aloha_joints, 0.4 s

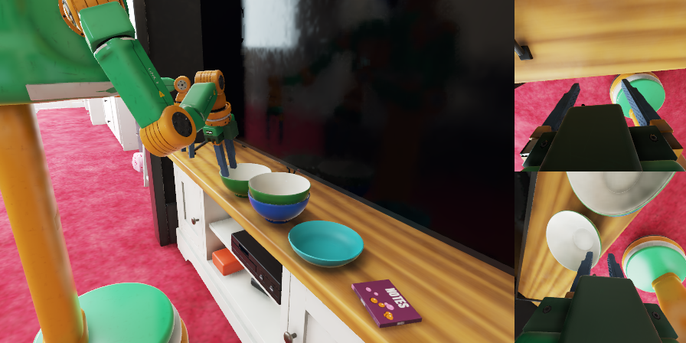R joints 17 21 -39 117 25 -98 107, 343 -73 104, 25 16 -95, -82 -48 -30, 28. L joints 20 43 -28 92 47 -92 21, 342 267 63, 0 0 -100, 0 -100 0, 80. Torso joints 601. Camera 15 -775 372, 48 81 -34, 86 -51 1
[0.356, 0.756, -0.483, 1.607, 0.821, -1.606, 0.371, 1.00, 0.304, 0.360, -0.674, 2.038, 0.432, -1.714, 1.866, 0.35, 0.601]

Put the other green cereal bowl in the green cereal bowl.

[0.357, 0.756, -0.483, 1.607, 0.821, -1.606, 0.371, 1.00, 0.294, 0.356, -0.683, 1.988, 0.416, -1.662, 1.850, 0.35, 0.601]
